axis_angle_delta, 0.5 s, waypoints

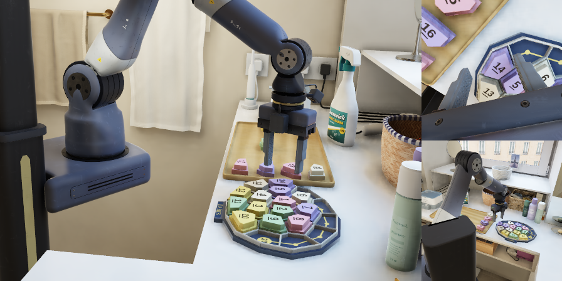R 218 -447 65, 0 0 -100, 12 -99 1, 61. Base. Camera -629 -1000 414, 71 64 -29, 68 -74 4

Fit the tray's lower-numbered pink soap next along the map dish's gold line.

position: 8.8 2.7 -0.1; rotation: 0.01 0.01 -1.00 25.7
base: 0.0 0.0 0.0
